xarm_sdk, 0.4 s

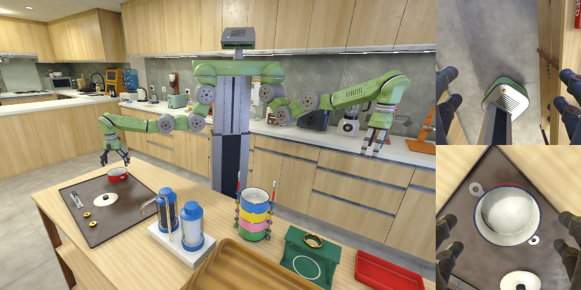R 98 -731 105, 0 1 -100, 13 99 1, 115, tips 19 -66 147, 18 65 147, -18 64 147, -18 -65 147. L 598 425 336, 0 0 -100, 60 -80 0, 115, tips 19 66 147, 18 -65 147, -18 -65 147, -18 65 147. Base. Camera 1241 -318 642, -92 15 -37, 16 99 1
right.set_servo_cartesian([98.1, -730.6, 105.0, 179.6, 0.2, 172.5])
right.set_gripper_position(773)
right.move_thumb(18.7, -65.8, 146.7)
right.move_index(18.4, 64.9, 146.8)
right.move_middle(-18.4, 64.5, 147.1)
right.move_ring(-18.4, -65.1, 146.6)
left.set_servo_cartesian([597.5, 425.3, 335.6, 179.9, 0.0, 36.6])
left.set_gripper_position(775)
left.move_thumb(18.7, 65.6, 146.9)
left.move_index(18.4, -65.4, 147.1)
left.move_middle(-18.4, -65.5, 147.1)
left.move_ring(-18.4, 65.3, 146.5)
base.move(0.0, 0.0, 0.0)

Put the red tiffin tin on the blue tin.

right.set_servo_cartesian([85.7, -731.7, 99.3, 179.9, 0.0, 172.3])
right.set_gripper_position(776)
right.move_thumb(18.7, -65.3, 146.8)
right.move_index(18.4, 65.0, 146.8)
right.move_ring(-18.4, -65.0, 146.5)
left.set_servo_cartesian([598.3, 425.3, 335.1, 180.0, 0.0, 36.5])
left.move_thumb(18.7, 65.6, 147.0)
left.move_index(18.4, -65.2, 147.1)
left.move_middle(-18.4, -65.3, 147.1)
left.move_ring(-18.4, 65.4, 146.4)
base.move(-0.1, -0.1, 0.0)
